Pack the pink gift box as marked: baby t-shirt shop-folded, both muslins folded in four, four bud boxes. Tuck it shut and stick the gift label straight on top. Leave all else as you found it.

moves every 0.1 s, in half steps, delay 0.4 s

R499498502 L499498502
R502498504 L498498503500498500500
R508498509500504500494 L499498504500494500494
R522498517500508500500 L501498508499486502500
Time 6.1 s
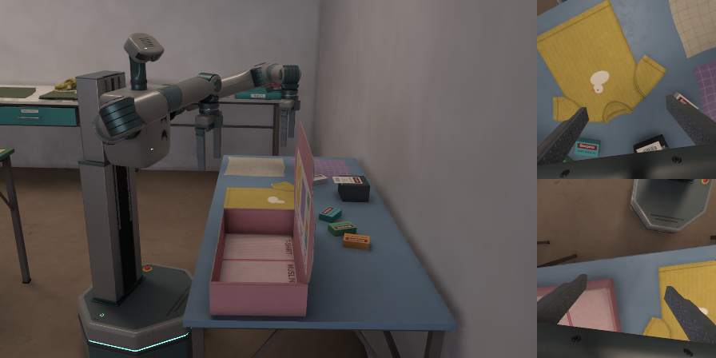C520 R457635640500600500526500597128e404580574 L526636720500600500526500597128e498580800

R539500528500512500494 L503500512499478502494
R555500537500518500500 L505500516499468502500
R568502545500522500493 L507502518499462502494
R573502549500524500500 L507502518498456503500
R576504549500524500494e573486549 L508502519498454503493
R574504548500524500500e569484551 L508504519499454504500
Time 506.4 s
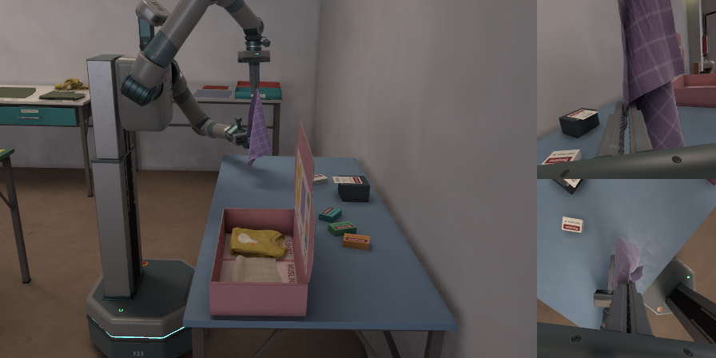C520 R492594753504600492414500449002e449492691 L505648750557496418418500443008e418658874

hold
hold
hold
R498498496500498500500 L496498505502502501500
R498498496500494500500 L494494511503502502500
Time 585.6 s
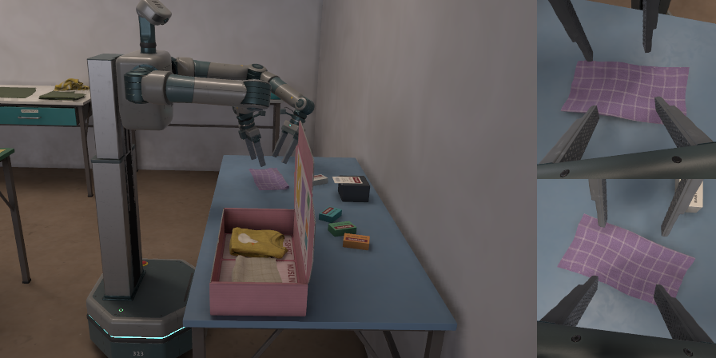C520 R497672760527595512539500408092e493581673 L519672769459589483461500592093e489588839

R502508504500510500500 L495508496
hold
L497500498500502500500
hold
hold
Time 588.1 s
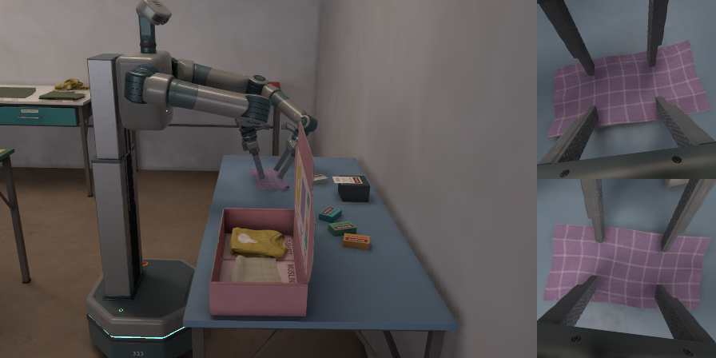C520 R500688764528596504513500401095e493595682 L519688766453588493487500599096e491598825

L498498499
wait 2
R498500499
R498502499 L497502500
R498506499 L497506500
R498508499 L496508499
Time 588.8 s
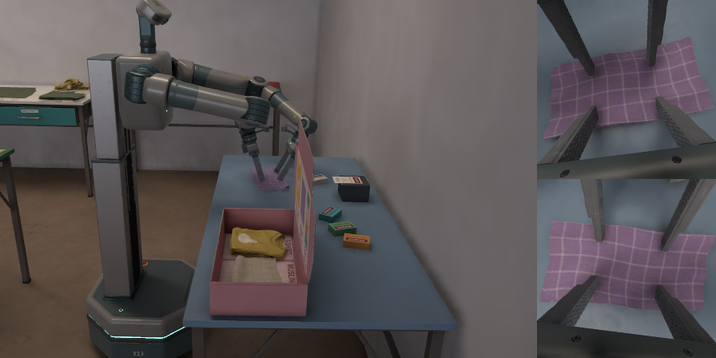C520 R500690764529596504513500401095e493597682 L519690766453588494488500599096e491600824

R497508500 L498508499
R497508500 L498506499
R497508500 L498506499
R498508499 L497508500
R498508499
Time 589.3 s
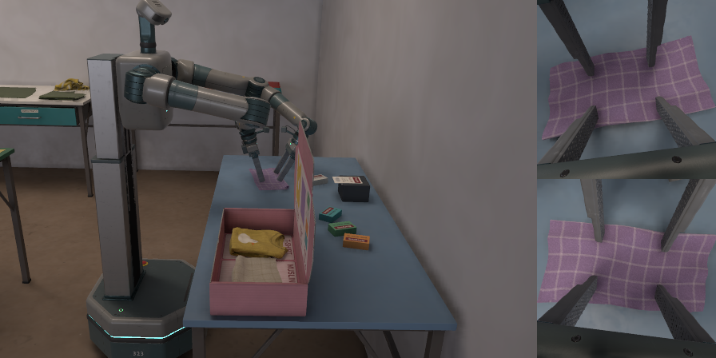C520 R500691764528596504513500401095e493598682 L519691766453588494488500599096e491600824

L497506500
R498508499500500500493 L497504500500500500493
hold
R498506499 L497506500
hold
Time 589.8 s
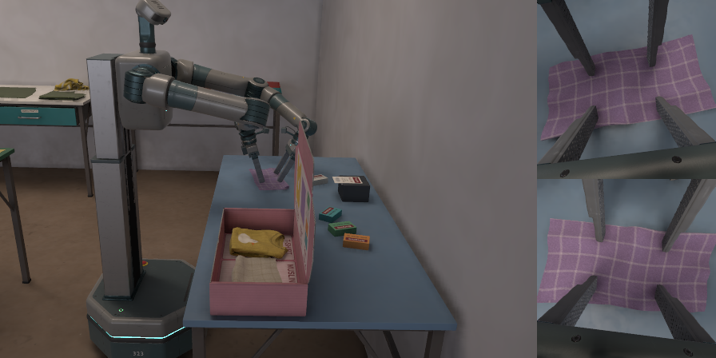C520 R500692764529596504513500401095e492599682 L519692766453588494488500599096e491601823

R498506499500502500495 L497504500500500500495
hold
hold
hold
R498506499500500500494 L497506500500500500494
hold
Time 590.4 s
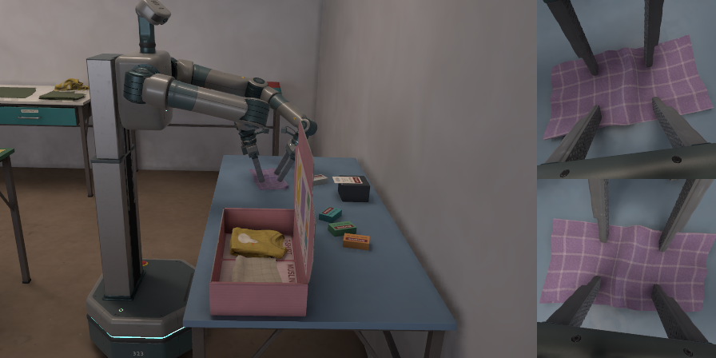C520 R500692764529596504513500401084e492599683 L519692766453588494488500599084e491601822

R498504499 L497504500
hold
R498506499500500500494 L497504500498500499494
hold
hold
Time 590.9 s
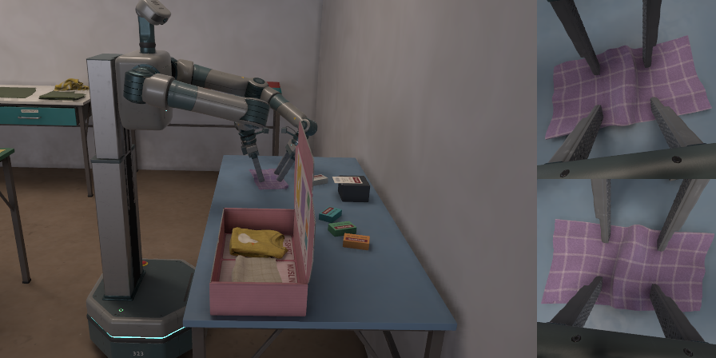C520 R500692764529596504512500401079e492599683 L519692766453588494488500599079e491601822

L497506500
R498506499499500502494 L497504500500500500495
hold
hold
R500506497500500500500 L497506500
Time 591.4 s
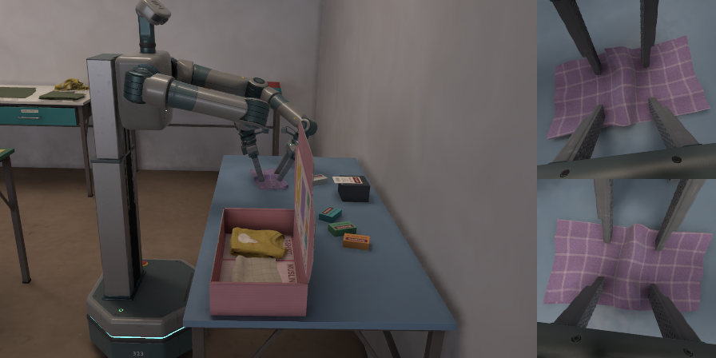C520 R500692764530595504513500401073e492599683 L519692766453588494488500599073e491601823

R500506497500500500495 L497506500500500500494
hold
L497504500
hold
R498506499500500500494 L497506500498500499494
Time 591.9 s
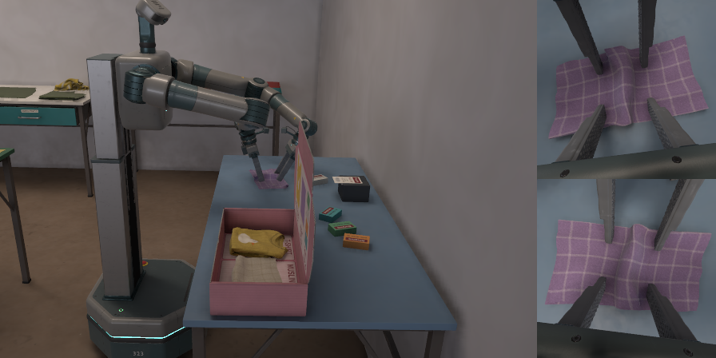C520 R500692764529596504513500401062e492599683 L519692766453588494488500599063e491601822

hold
L497504500
hold
R498504499500500500494 L497504500500500500494
hold
R498506499 L497506500
